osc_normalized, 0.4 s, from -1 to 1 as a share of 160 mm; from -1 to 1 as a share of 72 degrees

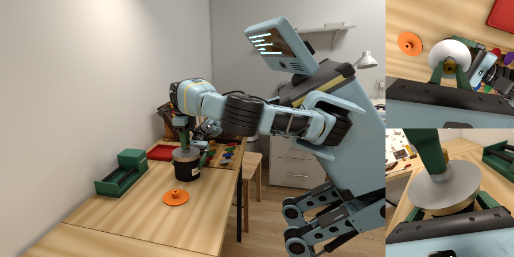R 569 262 51, 9 93 -35, 100 -10 0, 103. L 568 262 139, 0 0 -100, 1 -100 0, 30. Base. Camera 264 1026 479, 32 -89 -32, -95 -31 -6

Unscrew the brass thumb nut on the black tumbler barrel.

[0.000, 0.000, 0.000, 0.000, 0.000, 0.000, -0.86, 0.000, -0.003, 0.001, -0.001, -0.004, 0.644, 0.99, 0.000, 0.000, 0.000]
